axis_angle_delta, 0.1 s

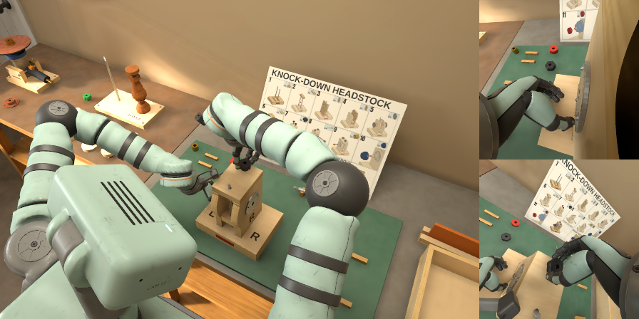R 498 50 242, -21 8 -97, 92 -31 -23, 26, tips 12 21 104, 21 59 106, 6 61 105. L 460 116 74, -4 -57 -82, -75 -53 40, 40, tips 13 -12 104, 20 -65 105, 6 -65 105. Base. Camera -18 -257 908, 58 36 -74, 50 -87 -3

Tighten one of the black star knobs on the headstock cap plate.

right position: 0.0 -0.1 0.0; rotation: -0.02 0.01 -1.00 26.1; gripper: 1.1; thumb: 0.1 1.4 -0.4; index: -0.2 -1.0 -0.2; middle: -0.1 -0.8 -0.2
left position: 0.0 -0.1 -0.4; rotation: -0.31 0.95 0.04 0.4; gripper: 4.7; thumb: 0.1 0.1 0.0; index: 0.0 0.0 0.0; middle: -0.1 -1.0 0.2
base: 0.0 0.0 0.0
